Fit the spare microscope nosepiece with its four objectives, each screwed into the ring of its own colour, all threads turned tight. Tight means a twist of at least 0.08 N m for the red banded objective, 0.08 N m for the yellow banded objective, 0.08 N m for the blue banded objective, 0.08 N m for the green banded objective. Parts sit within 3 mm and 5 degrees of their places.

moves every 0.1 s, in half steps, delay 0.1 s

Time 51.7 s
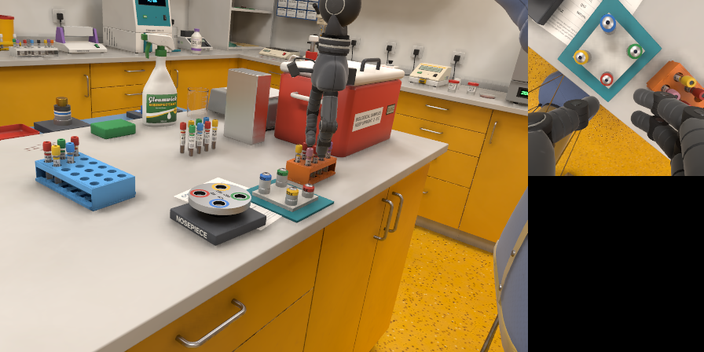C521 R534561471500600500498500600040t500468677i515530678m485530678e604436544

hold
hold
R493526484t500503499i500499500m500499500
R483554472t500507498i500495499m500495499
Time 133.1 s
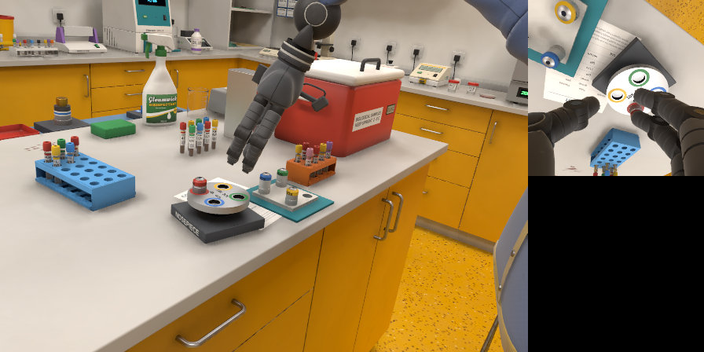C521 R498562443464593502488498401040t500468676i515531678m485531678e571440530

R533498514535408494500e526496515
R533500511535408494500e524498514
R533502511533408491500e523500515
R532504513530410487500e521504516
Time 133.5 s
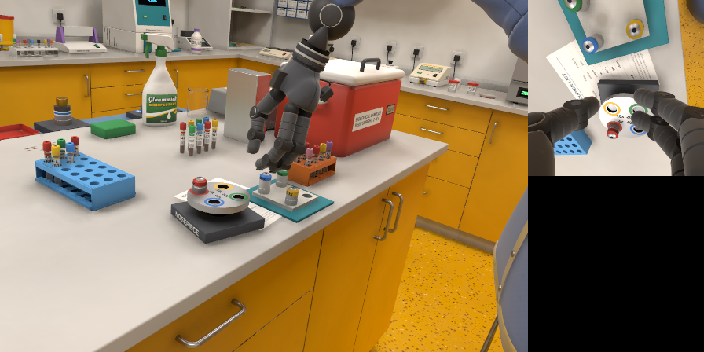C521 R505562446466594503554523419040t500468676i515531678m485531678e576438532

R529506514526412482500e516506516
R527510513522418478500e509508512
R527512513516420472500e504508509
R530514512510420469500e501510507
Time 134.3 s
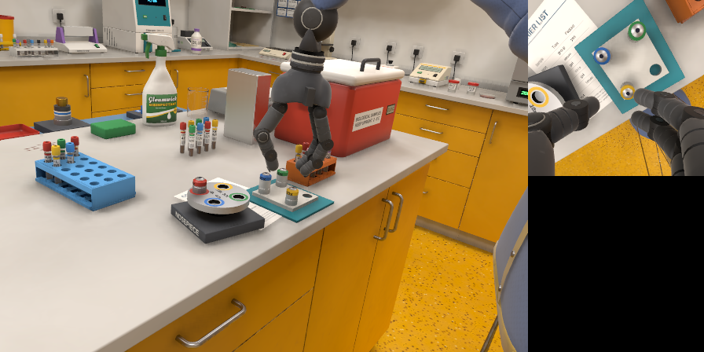C521 R518568453496600500596504528040t500468676i515531678m485531678e579440535

hold
R502498497500498500500
hold
hold
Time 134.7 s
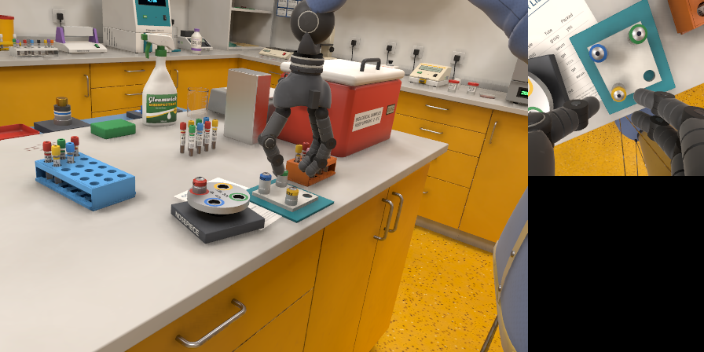C521 R520569454500600500592500540040t500468676i515531678m485531678e578441535

R501516498t500504500i500496500m500496500
R501534498t500504499i500496499m500497499
R501544498t500503500i500496500m500497500e479526504
R499544497t500504499i500496499m500497499
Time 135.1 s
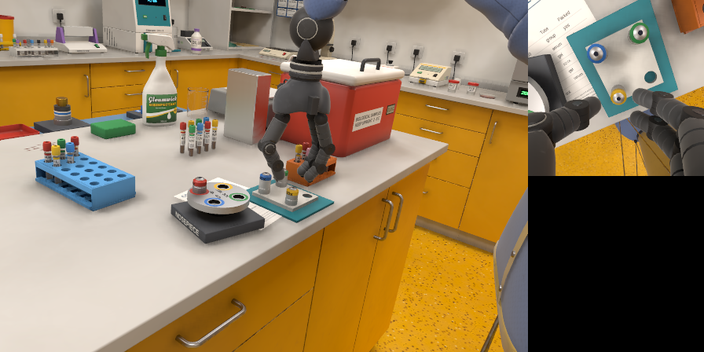C521 R520573454500600500592500540035t500471676i515528678m485528678e576444536

R502534497t500508498i500494499m500494499
R502520497t500501500i500499500m500499500
R501506498t500498501i500502501m500501501
Ri500503501
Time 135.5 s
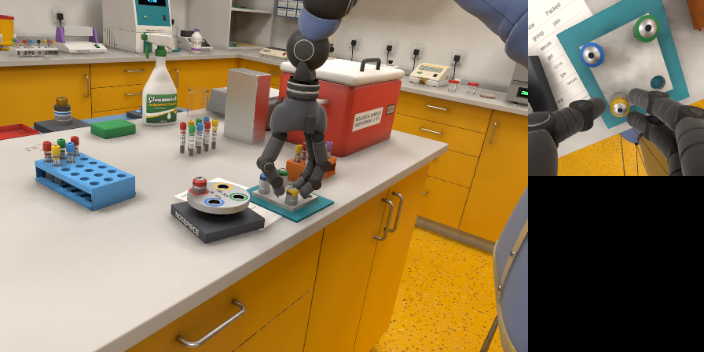C521 R520581454500600500592500540025t500477675i515524677m485524677e573448536

R502498497t500497501
hold
hold
hold
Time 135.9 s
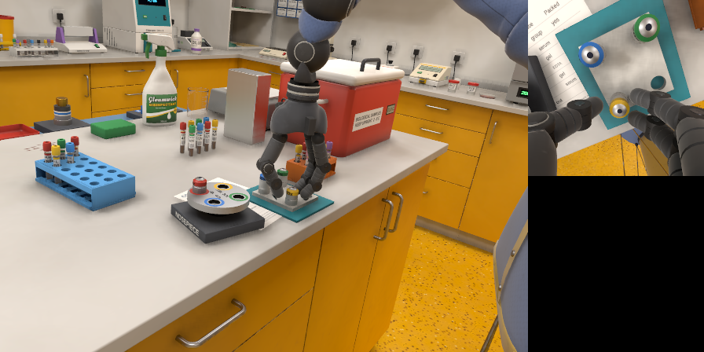C521 R520581454500600500592500540032t500472677i515526678m485526678e572448536

Rt500505500i500495500m500495500
hold
Rt500505500i500495500m500495500
Rt500505500i500495500m500495500
Rt500505500i500495500m500495500
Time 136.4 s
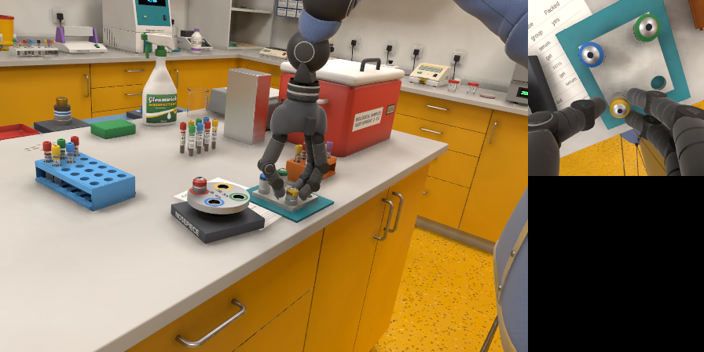C521 R520581454500600500592500540022t500477677i515521678m485522678e572448536

Rt500505500i500495500m500495500
Rt500505500i500494500m500499500
Rt500501499i500499499m500498499
Rt500506498i500495498m500494498
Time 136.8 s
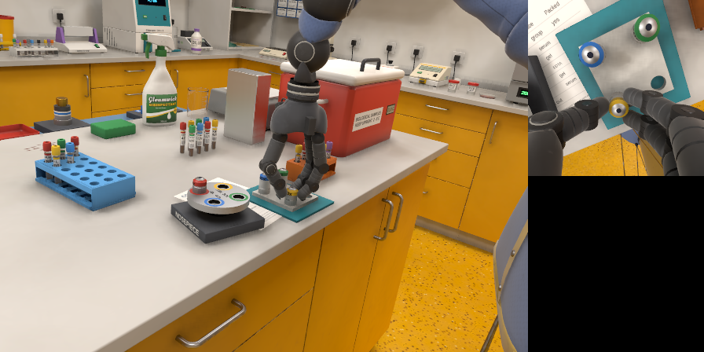C521 R520581454500600500592500540015t500481677i515517679m485520679e572448536

Rt500511495i500492496m500490496
R501486498
R501464498t500511496i500491497m500491497
R497440496500486500500
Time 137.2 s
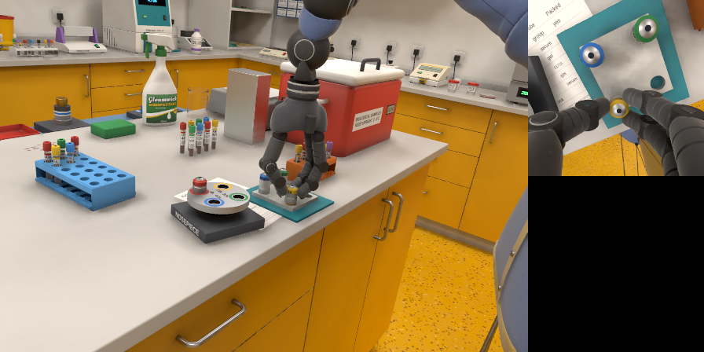C521 R520580454500600500592500540013t500482676i515517678m485518678e573448536

R491422492500460500500e531452485
R476420486500436500500t500512496i500491497m500490497
R459436479500422500500t500513494i500489496m500488496
R446458477501414498500t500515494i500488496m500487496e477474467
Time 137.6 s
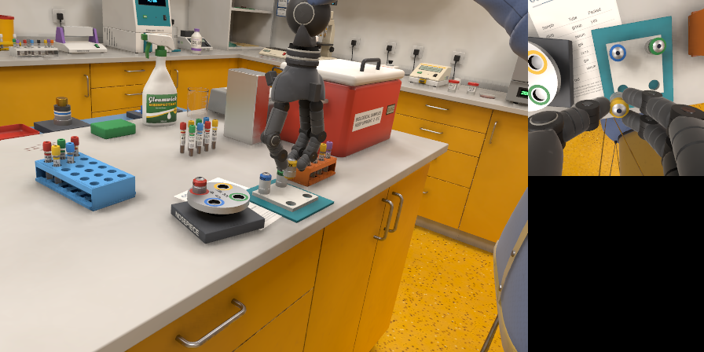C521 R516564453499600500573501568013t500482676i515517678m485518678e578438533

R442478477500412500500e469478462
R441486474500412500500e466482463
R443492475500412500500e463488463
R439494473499410502500e461490460
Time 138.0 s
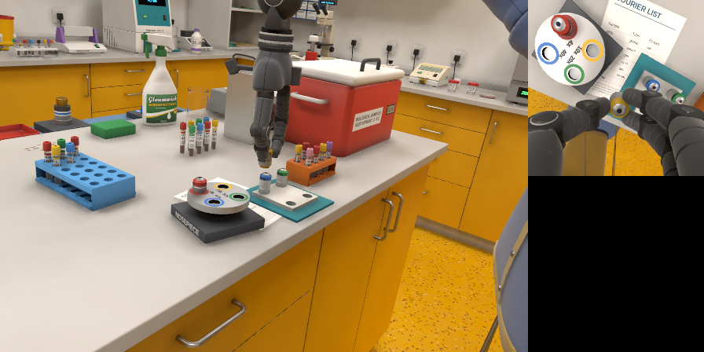C521 R504560448501600500517500599012t500483676i515516678m485518678e572433524

R432498471499410502500e456490455
R435498473499422502500e456494455
R446500474499444502500e465498464
R464498482499466502500
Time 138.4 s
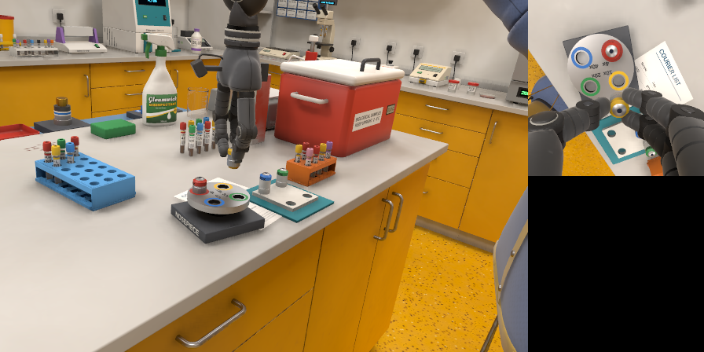C521 R490560442501600500458500591012t500483676i515516678m485518678e562430514

hold
hold
hold
hold
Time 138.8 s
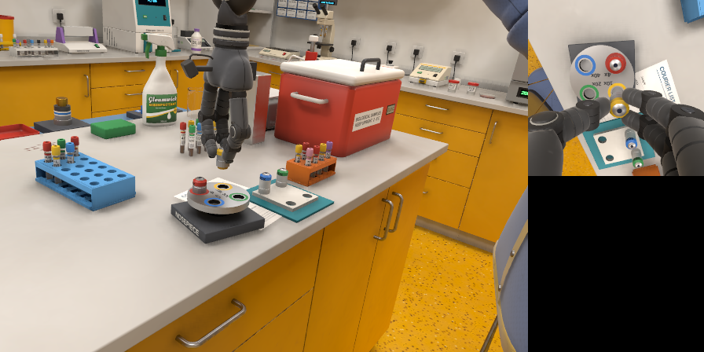C521 R487560441500600500449500586012t500483676i515516678m485518678e560429511

hold
R500498496
R500498496
R500498496
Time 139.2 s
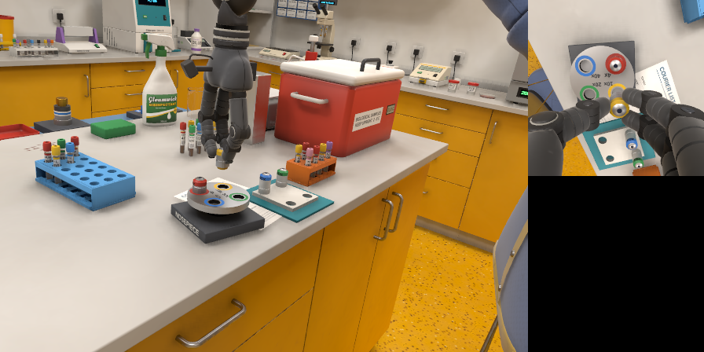C521 R487560441500600500449500586012t500483676i515516678m485518678e560430511

hold
hold
R505516498
R510534499
R508538498
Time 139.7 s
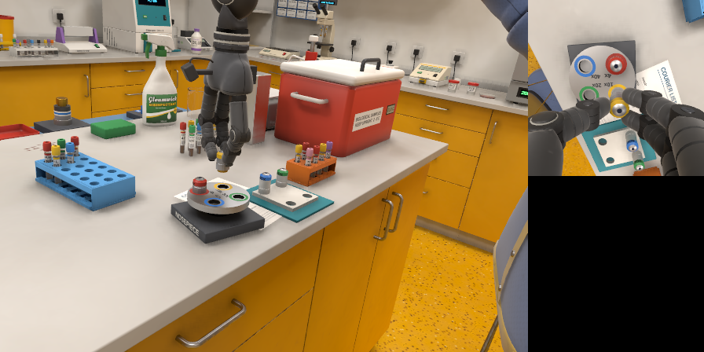C521 R487563441500600500449500586012t500483676i515516678m485518678e559430511

R504532497
R502522497
R502514497t500512495i500490496m500489496
R502508497t500509497i500492497m500491497
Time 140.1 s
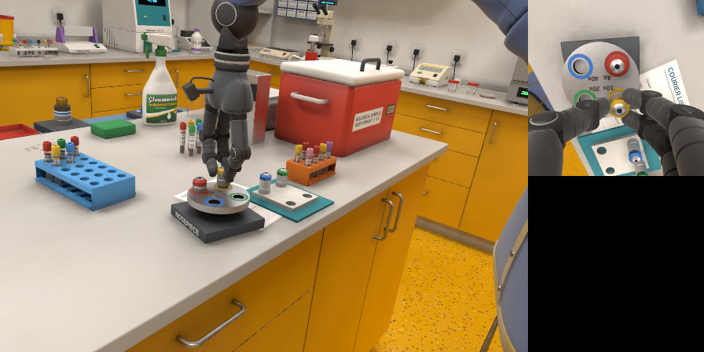C521 R488570441500600500449500586012t500483676i515516678m485518678e556435512

R502506497500504500500t500510496i500491497m500490496
R500504496500522500500t500511495i500490496m500488495
R500504496500546500500t500513495i500489496m500487495e493516505
R498504495500572500500i500488496
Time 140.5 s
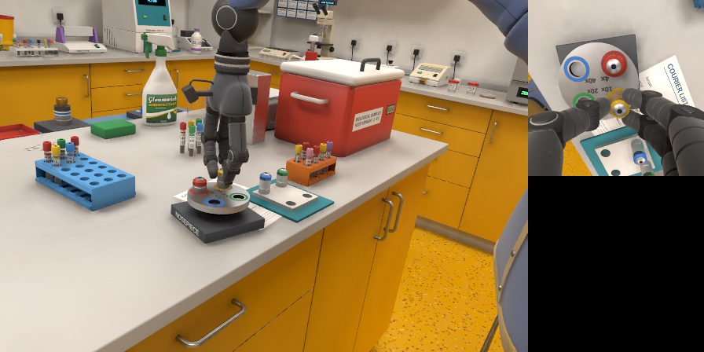C521 R488571441500600500459500591012t500483676i515516678m485518678e555436513

R498502495501590498500
R500502496501596498500t500513495e489528515
R500502496500598500500
R500502496502600501500
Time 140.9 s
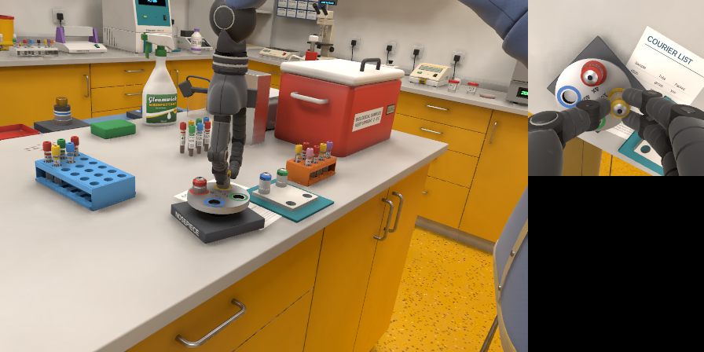C521 R487570441500600500523500597012t500483676i515517678m485518678e554440515

R500502496500598500500e492528514
R500502496501598498500
R500502496501600498500
R502502497500598500500e495528513
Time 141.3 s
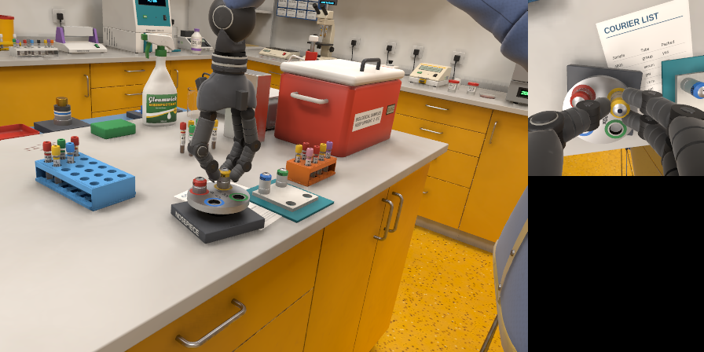C521 R486571442500600500582500557012t500483676i515517678m485518678e553445518

R503502495500600500500
R503502495500598500500
R503502495500598500500e494528515
R503502495500600500500
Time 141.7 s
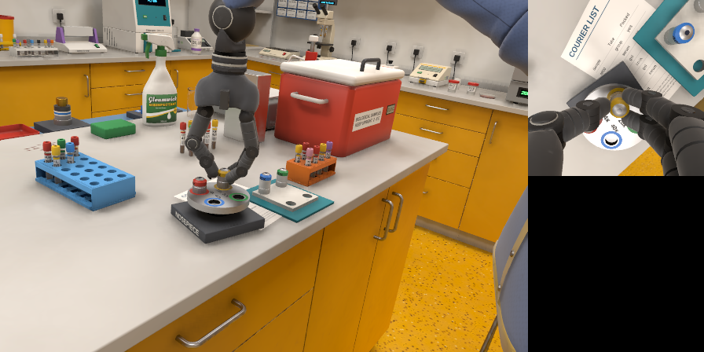C521 R486571443500600500599500488012t500483676i515516678m485518678e552450521

R502502492500598500500e495526513
R502502492500598500500e496526511
R502502492500600500500e494526510
R502502492500598500500e496526511
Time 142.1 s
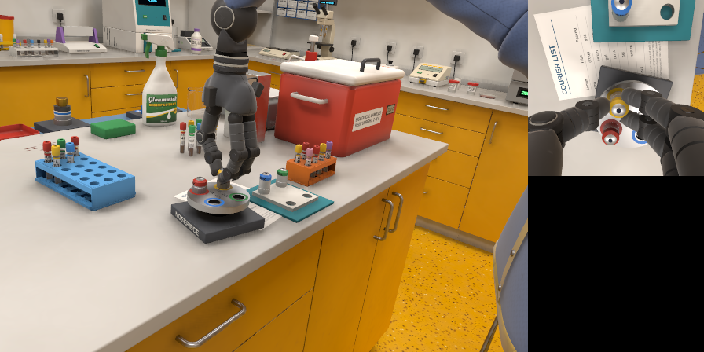C521 R487571443500600501566501425012t500482676i515515678m485517678e552453523

R502502492500598500500e494528510
R502502492500598500500e496528511
R501502494500600500500e496526511
R501502494500598500500i500491496m500490496
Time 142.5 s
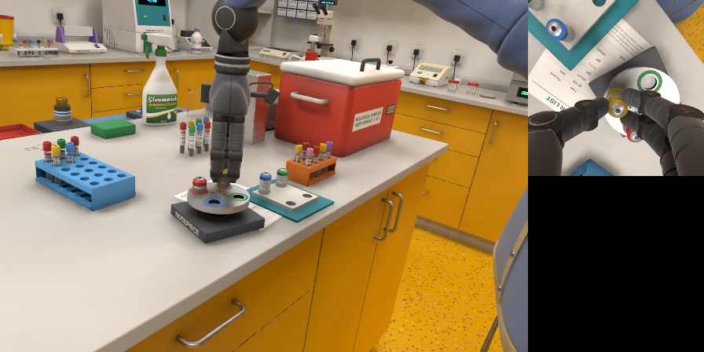C521 R488571443500600501500501400012t500481676i515515677m485516678e551458525

R502502492500600500500e496526511
R502502492500598500500e500514509
R502502492500596500500e505488498
R502502492500592500500e505488498
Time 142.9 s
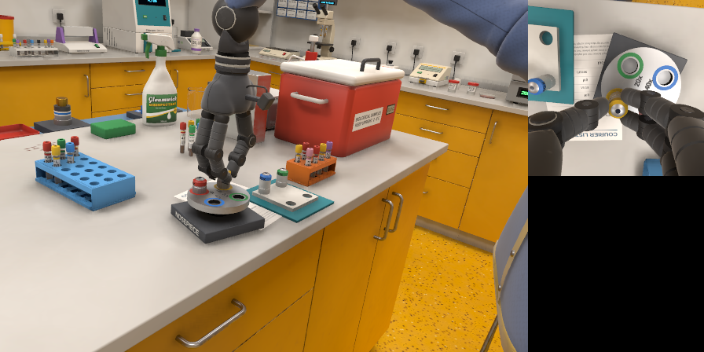C521 R488571443500600501434501425012t500481676i515515677m485516678e550461526

R502502492499580502500e504494500
R501502494499556502500e506484497
R501502494500532500500e503480490
R499502493500514500500
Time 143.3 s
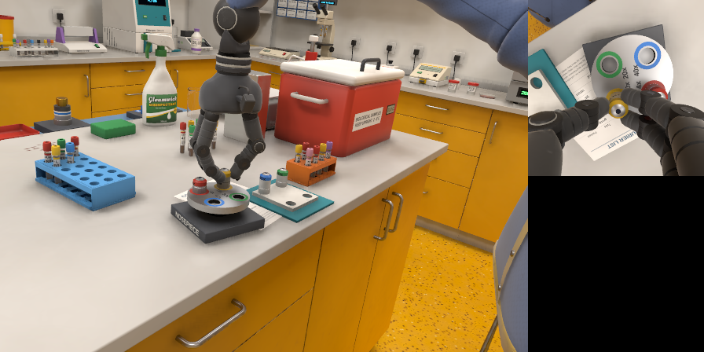C521 R488571442500600501406500466012t500481676i515515677m485517678e551456524

hold
hold
R501500494t500512496i500494498m500492497e503494499
R501496494500498500500t500504499i500498499m500497499e505480491
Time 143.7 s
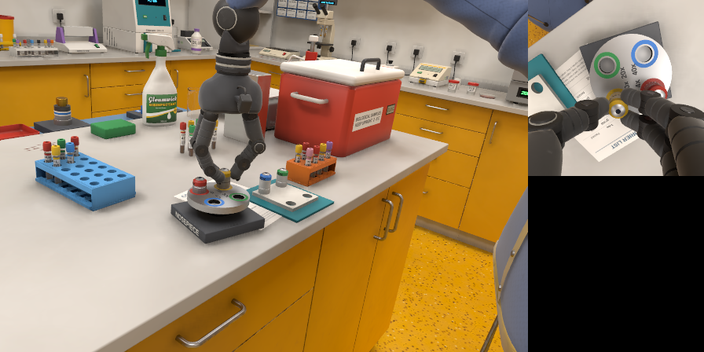C521 R488571442500600501405500470012t500481676i515515677m485517678e552454523

R500492496500484500500t500499500i500501500m500501500e511466488
R500486496498466499500t500498500i500502500m500502500e513468489
R500484496497438501500t500497500i500503500m500503500e511474492
R501486498499416502500t500497500i500504500m500504500e510478494
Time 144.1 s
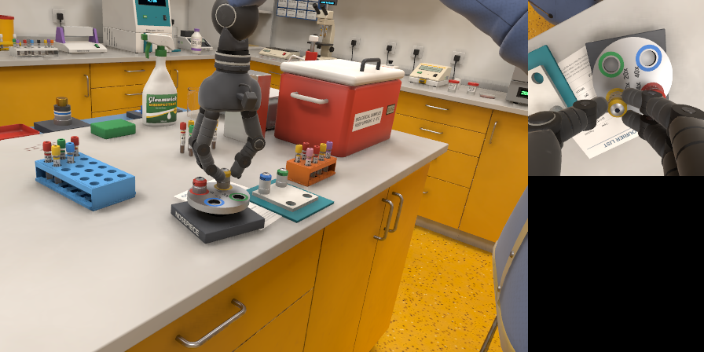C521 R488569442500600500412501453017t500478677i515517677m485519678e553448520

R499490502500408500500t500495499i500507500m500505499e507480492
R497496501500408500500t500496500m500504500e502492497
R497498498500408500500t500498500
R498498499500406500500
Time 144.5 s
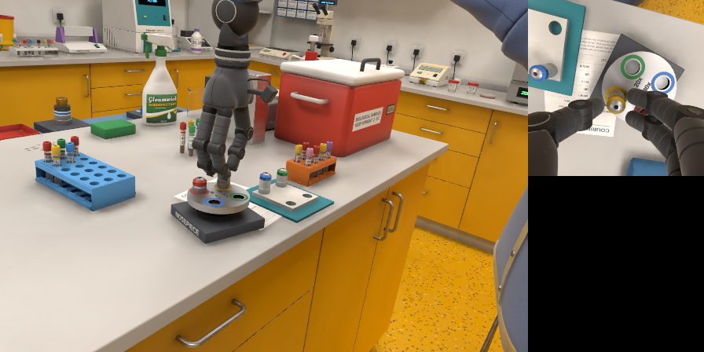C521 R488568442500600500461500408027t500474676i515523677m485524678e555443519

R499498497500404500500
R499496497500402500500i500501501
R498496495498402499500e503484490
R498498495498404499500
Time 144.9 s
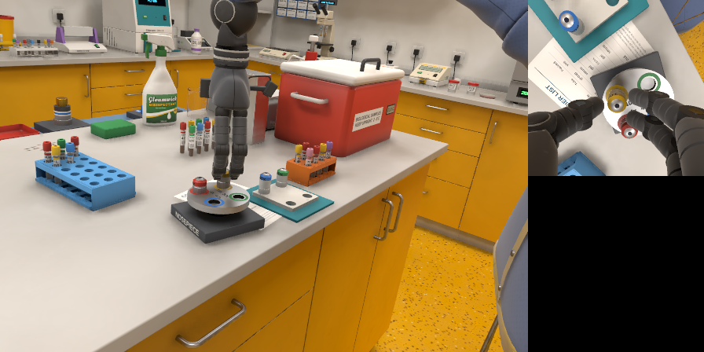C521 R487568443500600500531500405028t500474677i515524678m485524678e555441517

R499498497499404502500e505482487
R499498497499402502500
R500498496500402500500e503480483
R498498495500404500500
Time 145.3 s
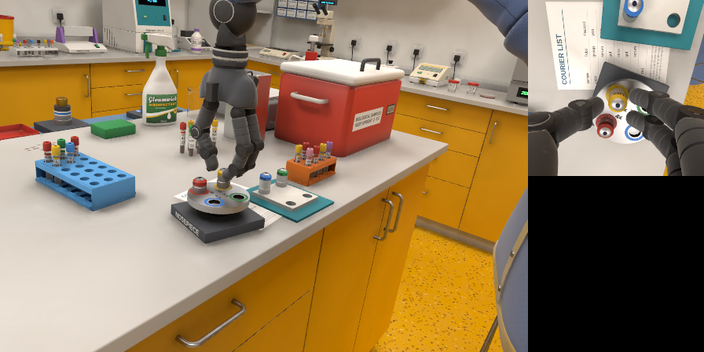C521 R487568442500600500587500450028t500474677i515525678m485524678e556436514

R500496496500404500500e503480483
R503496495499402502500
R503498495499402502500e505478482
R503498495500402500500
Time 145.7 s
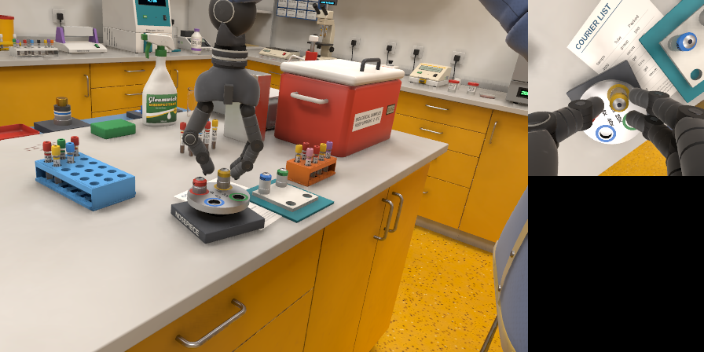C521 R487568442500600500598500520028t500474677i515525678m485524678e557431510

R503498495500402500500
R503498495498404499500e504480481
R502498497498404499500
R502496497500404500500
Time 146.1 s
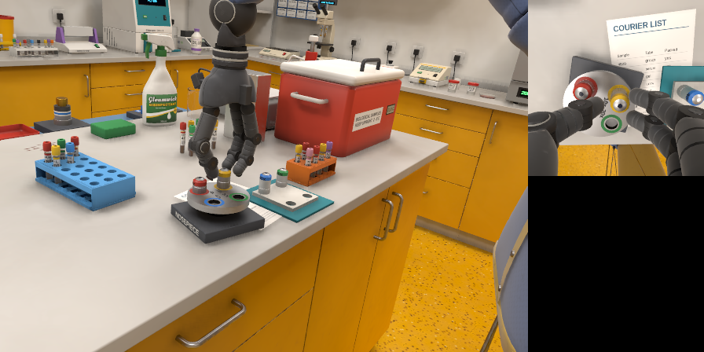C521 R487568441500600500560500580028t500474677i515525678m485524678e558426505

R504496497500402500500e506478478
R505500496500402500500
R505504498500402500500e503482479
R504506497497412501500e498498495
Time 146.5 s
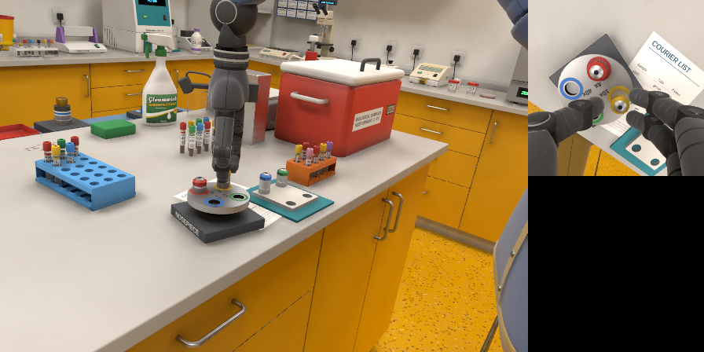C521 R487569441500600501491499600028t500474677i515525678m485524678e559421499

R502510497498432499500e490528526
R501508498500456500500e487540536
R500504500500482500500
R502498497500496500500
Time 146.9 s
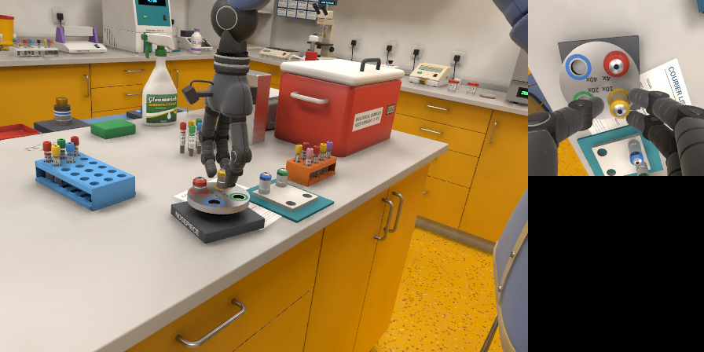C521 R488571441500600500449500586028t500474677i515525678m485524678e558424502

hold
hold
hold
R500498500
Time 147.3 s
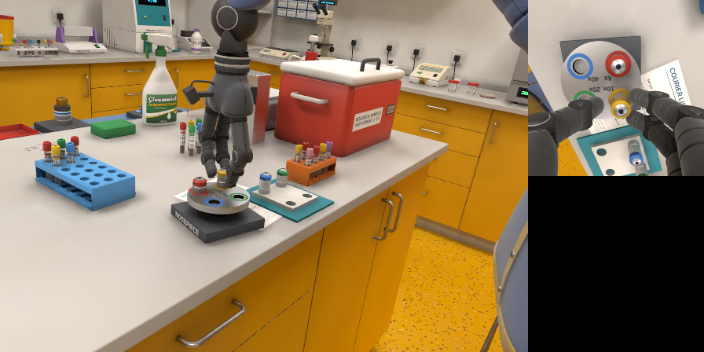C521 R488570441500600500449500586028t500474677i515525678m485524678e558424502

R500498500
R500498500
R501498498
hold
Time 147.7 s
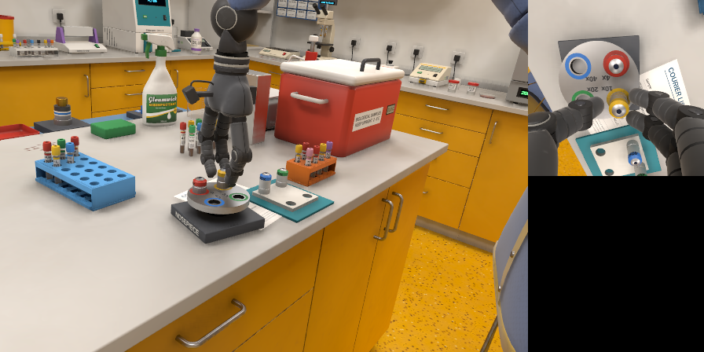C521 R488571441500600500449500586028t500474677i515525678m485524678e558424502

hold
R502500497t500505500i500494500m500495500
R504502497
R503502499t500505500i500494500m500495500
R501500498t500505500i500494500m500495500
R500500496500504500500t500505500i500499500m500495500
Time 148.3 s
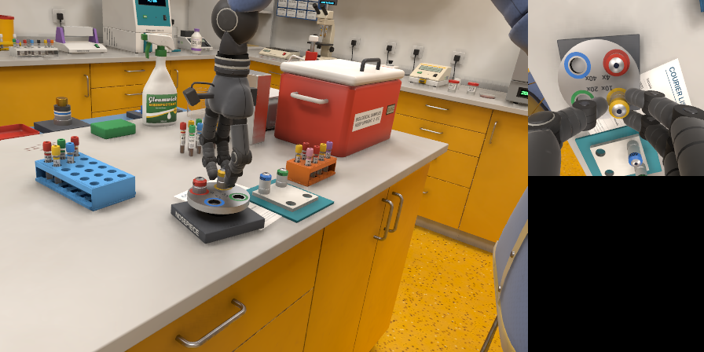C521 R488571442500600500449500586018t500479677i515519679m485520678e558424502

R500498496500510500500t500505500m500499500
R500498496500522500500t500503499i500495498m500497499e491534532
R500498496500538500500t500508496i500490496m500492496e488546542
R499500497500564500500t500512494i500486495m500487495
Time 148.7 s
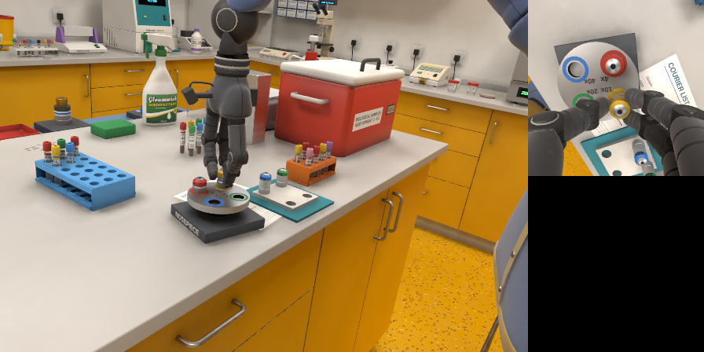C521 R488571441500600500460500592015t500482677i515519679m485520679e557427505

R499498497502586501500t500514494i500486495m500487495
R500496496502596501500t500514494i500488496
R499496497503598499500e493526517
R499496497501598498500
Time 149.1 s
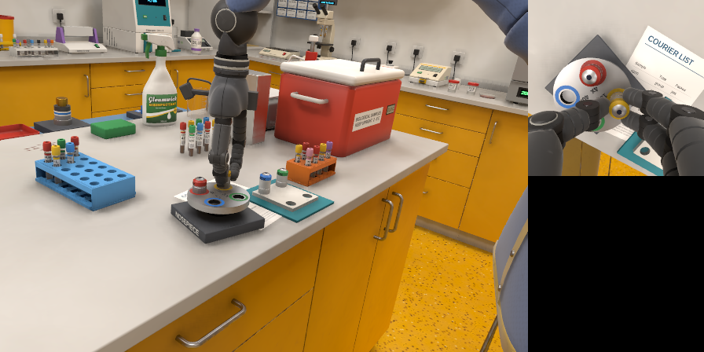C521 R487572442500600500522500598012t500482676i515517678m485517677e555434511

R499496497500596500500e494524515
R499496497502596501500
R501496498502598501500
R501496498500598500500e495528518
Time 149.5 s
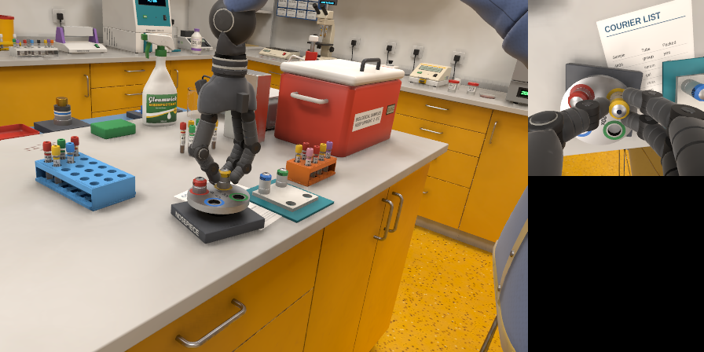C521 R487572442500600500581500559012t500482676i515517678m485517677e554439514

R501496498500598500500
R501496498501598498500
R501496498501596498500e495524513
R502496497502592501500
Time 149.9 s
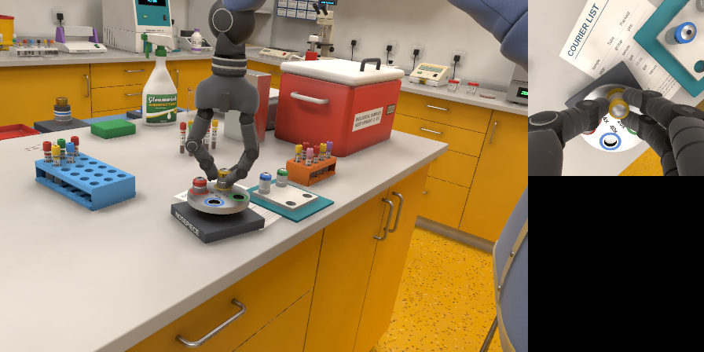C521 R487572443500600500599500490012t500482676i515517678m485517677e553444518

R504496497502592501500e499508506
R504496497500594500500e502504505
R504496497500596500500
R504496497500596500500e498522512
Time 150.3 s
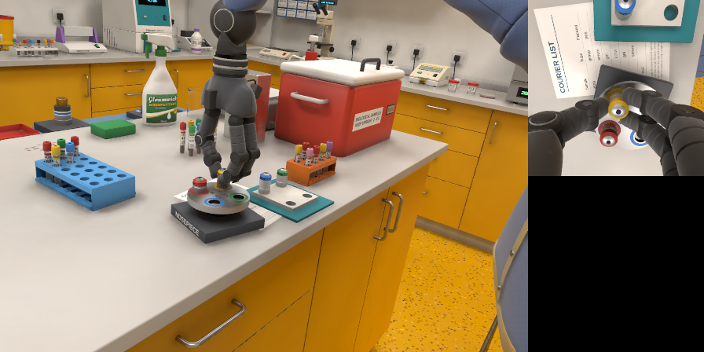C521 R487572443500600500569500428012t500482676i515516678m485516677e553446519

R504496497501596498500
R505496496501598498500
R503496495502598501500e496524511
R505496496502598501500m500491497
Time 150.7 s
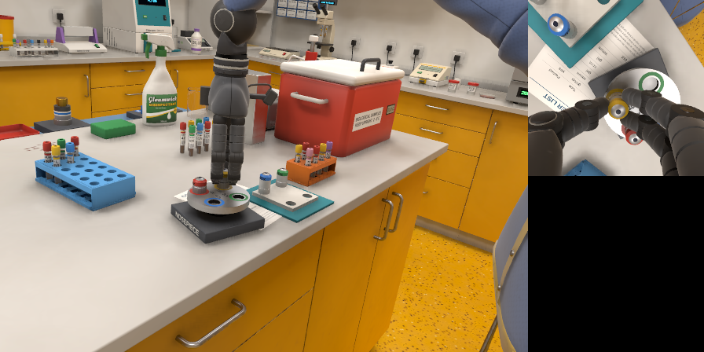C521 R487572443500600500504500400012t500482676i515516678m485516677e553451522

R503496495500598500500e497520510
R503496495500598500500
R504496493500598500500
R504496493500596500500e497522510
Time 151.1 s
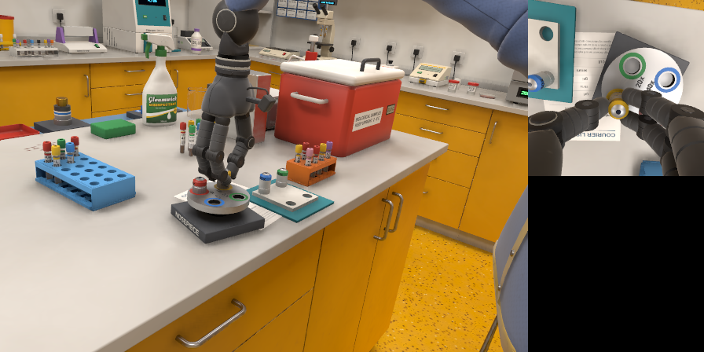C521 R488572443500600500436500423012t500482676i515516678m485516677e552455524

R504496493501584498500e499504502
R501496494501560498500e501482489
R501496494500534500500e506476490
R503496495500514500500
